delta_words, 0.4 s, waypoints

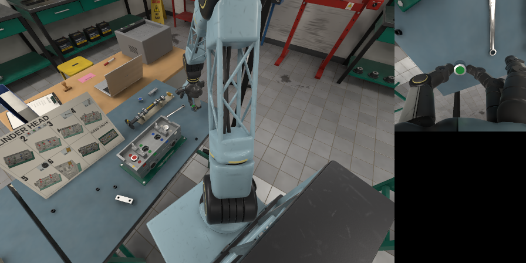R -23 694 723, -1 100 1, -46 -1 89, 25, tips 0 -26 175, 30 105 171, 0 23 178, -30 105 171. Base. Camera 780, 0 79 61, 100 0 0

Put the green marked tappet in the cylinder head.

R left 48 up 64 near 64 ccw 7 tipright 1 close 15t500510497i500493504m500485495r500493504 B500500500
